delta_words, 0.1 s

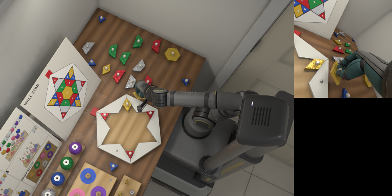R 117 1377 550, -2 100 0, -45 -1 89, 4, tips 13 29 104, 20 45 105, 5 46 106. Base. Camera 1461, 10 93 36, 99 -11 0

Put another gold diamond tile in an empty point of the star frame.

R right 19 down 2 near 80 cw 1 close 4t500510496i499495498m500494497
